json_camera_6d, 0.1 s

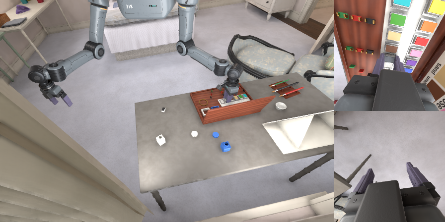R -625 -48 938, 9 65 75, -97 -12 22, 94. L 391 -80 1015, 9 65 76, 20 73 -65, 29. Base. Camera 789, -9 -65 -75
{"right": {"position": [-0.625, -0.048, 0.938], "rotation": [-0.231, 0.751, -0.619, -0.969, -0.120, 0.216], "gripper": 0.094}, "left": {"position": [0.391, -0.080, 1.015], "rotation": [0.976, -0.208, 0.067, 0.201, 0.734, -0.648], "gripper": 0.029}, "base": [0.000, 0.000, 0.000]}

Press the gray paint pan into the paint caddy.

{"right": {"position": [-0.625, -0.049, 0.938], "rotation": [-0.231, 0.750, -0.619, -0.969, -0.120, 0.216], "gripper": 0.094}, "left": {"position": [0.391, -0.079, 1.016], "rotation": [0.976, -0.208, 0.067, 0.201, 0.731, -0.653], "gripper": 0.044}, "base": [0.000, 0.000, 0.000]}
